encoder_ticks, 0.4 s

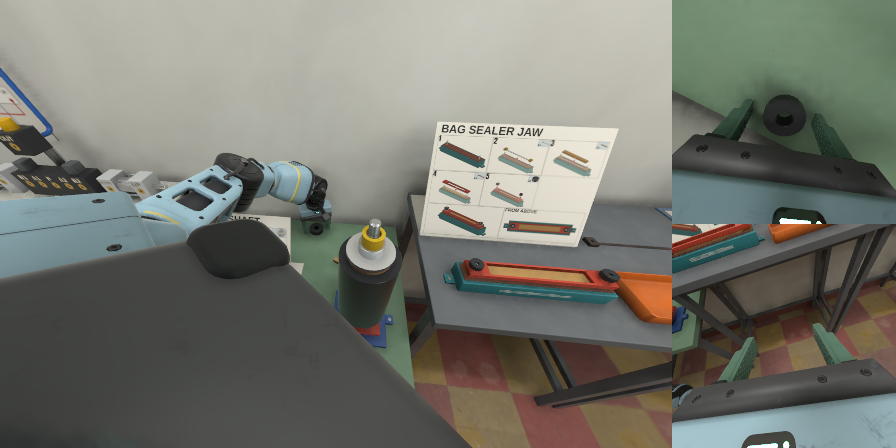R joints 71 102 -79 116 -30 15 -76, 432 -447 240, 69 44 -57, 55 -83 2, 78. L joints 92 50 -108 45 -75 57 -125, 522 557 20, 0 1 -100, -88 47 1, 82. Torso joints 445. Base. Head 46 45. Camera 148 59 661, 49 51 -71, 72 -69 0
2858,3210,1151,3364,1707,2220,1182,78,3089,2619,815,2559,1197,2695,620,82,445,0,0,2048,2572,2559

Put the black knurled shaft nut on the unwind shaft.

2858,3210,1151,3364,1707,2220,1182,78,3089,2619,814,2560,1196,2693,621,42,445,0,0,2048,2572,2559
